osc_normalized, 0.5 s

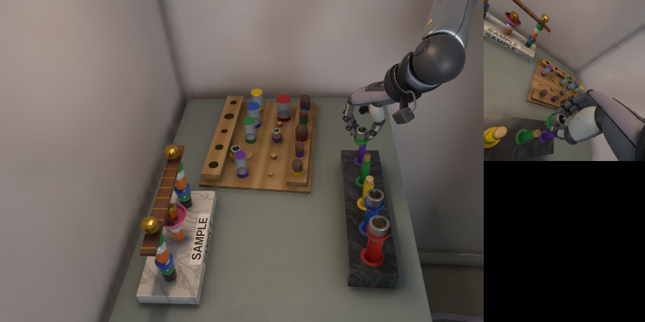R 420 -140 172, 1 -1 -100, 85 -52 1, 16, tips 13 25 104, 20 54 105, 5 54 105, -9 36 47. Base. Camera 475 486 687, 21 -70 -68, -98 -19 -10

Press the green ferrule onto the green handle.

[-0.029, 0.017, -0.050, 0.010, 0.005, -0.003, 0.96, 0.000, 0.000, 0.000, 0.000, 0.000, 0.000, 0.000, 0.000, 0.000, 0.000, 0.000, 0.000, 0.000, 0.000, 0.000]
